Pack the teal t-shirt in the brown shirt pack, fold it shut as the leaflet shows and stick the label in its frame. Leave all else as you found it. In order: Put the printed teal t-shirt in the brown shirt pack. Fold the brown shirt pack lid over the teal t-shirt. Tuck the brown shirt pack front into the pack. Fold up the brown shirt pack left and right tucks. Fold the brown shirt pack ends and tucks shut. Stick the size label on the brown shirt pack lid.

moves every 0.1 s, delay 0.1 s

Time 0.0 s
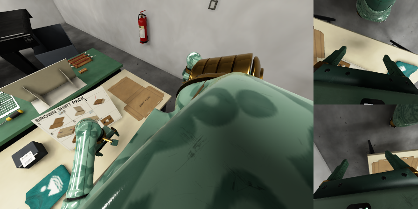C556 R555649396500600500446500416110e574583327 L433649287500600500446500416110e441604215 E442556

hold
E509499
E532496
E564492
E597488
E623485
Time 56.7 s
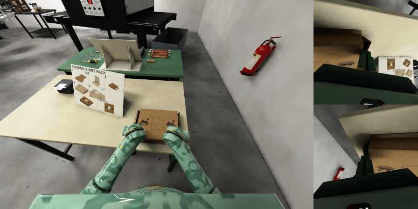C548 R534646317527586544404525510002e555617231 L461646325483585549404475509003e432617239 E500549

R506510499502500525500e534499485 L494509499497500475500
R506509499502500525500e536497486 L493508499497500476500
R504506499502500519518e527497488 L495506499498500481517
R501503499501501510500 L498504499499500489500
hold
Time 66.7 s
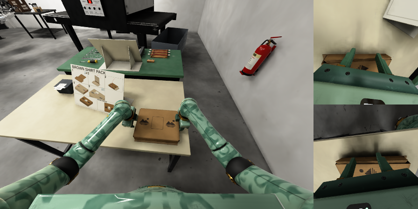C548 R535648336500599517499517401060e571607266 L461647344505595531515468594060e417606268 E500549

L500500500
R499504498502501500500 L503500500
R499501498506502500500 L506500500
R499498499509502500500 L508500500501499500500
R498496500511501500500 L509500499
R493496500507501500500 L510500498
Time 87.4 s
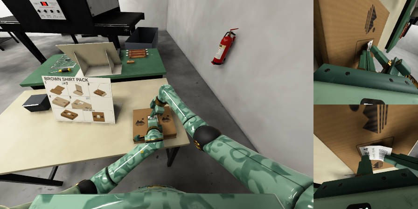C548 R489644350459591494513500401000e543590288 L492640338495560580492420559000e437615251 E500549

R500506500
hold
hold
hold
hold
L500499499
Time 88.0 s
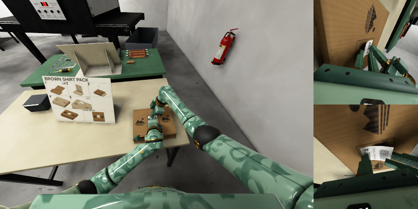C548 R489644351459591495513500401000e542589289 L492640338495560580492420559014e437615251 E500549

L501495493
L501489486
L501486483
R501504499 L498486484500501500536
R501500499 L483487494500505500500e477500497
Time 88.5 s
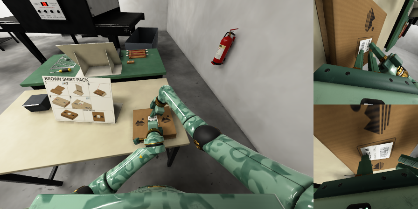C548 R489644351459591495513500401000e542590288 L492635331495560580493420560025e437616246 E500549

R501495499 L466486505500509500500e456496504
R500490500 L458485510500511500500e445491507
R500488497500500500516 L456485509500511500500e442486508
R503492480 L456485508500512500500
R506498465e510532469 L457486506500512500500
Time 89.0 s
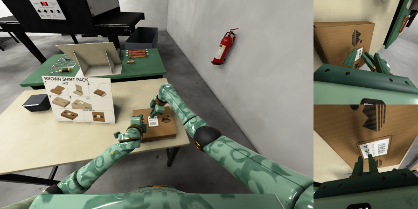C548 R490640347460591495513500401016e544593285 L472627334511560579505420560050e409610248 E500549

R504505472500500500500 L456485502500511500500
R501510489 L455485499500511500500
R500512498 L454486497500512500500
R500511500 L457487495500511500500
R500502499 L474491496500507500500
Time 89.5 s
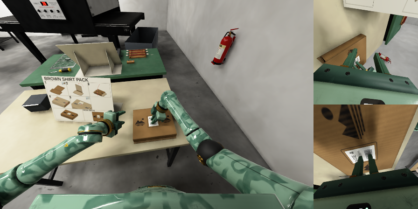C548 R491644340459591495513500401015e546599278 L448620334527560575517420558050e377588246 E500549

R501496499
R501490500 L500500501
R501488497
R502492482 L500499499
R505497467
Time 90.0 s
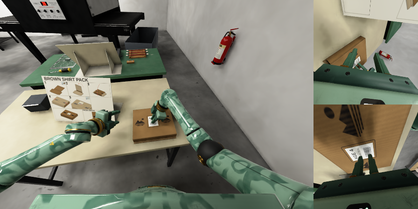C548 R491640337460591495513500401016e547601276 L446619333529560574519420557050e374584246 E500549

R506500460
R506501461500500500500
R503506475
R501512490
R500514498e497502495
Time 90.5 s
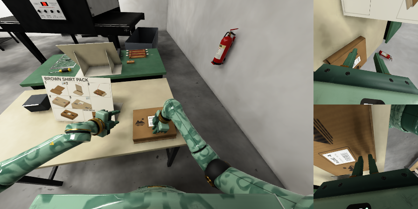C548 R493643322460591495513501401016e552609264 L446619334529560574519420557050e374584246 E500549

R500513500 L500500500
R500508499
R500507499
R501499499
R502490500
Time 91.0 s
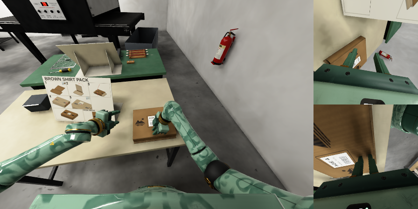C548 R493645322459591495513501401016e551609263 L446619334529560574519420557050e374584246 E500549

R505482501
R510478503500500500534
R521478508
R532479514
R540479517e523492514
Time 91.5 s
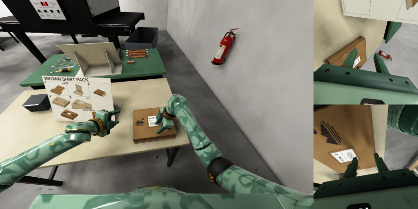C548 R502634325460591495513500401050e557608267 L446619334529560574518420557050e374584246 E500549

R544478519e526490515
R545478519e529488516
R541481517e528487515
R525488511
R509495504
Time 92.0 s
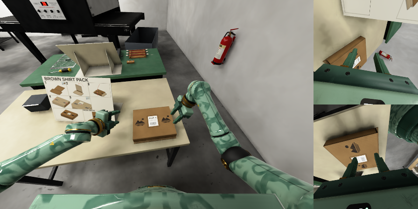C548 R522624334460591495513500401050e568603274 L446619334529560574519420557050e374584246 E500549

hold
hold
hold
hold
hold
L501500500
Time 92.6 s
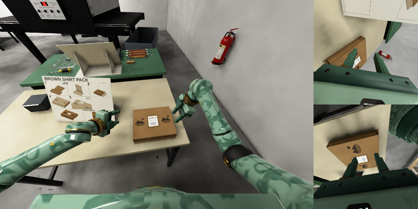C548 R523624334460591495513500401050e570602275 L446619334529560574519420557050e374584246 E500549

hold
R500500499
hold
hold
hold
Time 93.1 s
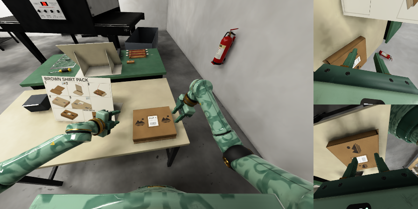C548 R523624334460591495513500401050e570602275 L446619334529560574519420557050e374585246 E500549

hold
hold
hold
hold
hold
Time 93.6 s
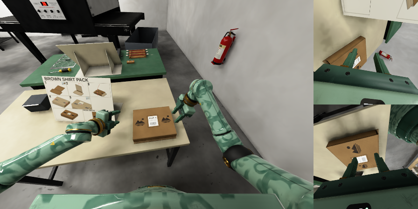C548 R523624334460591495513500401050e570602275 L446619334529560574519420557050e374585246 E500549

done
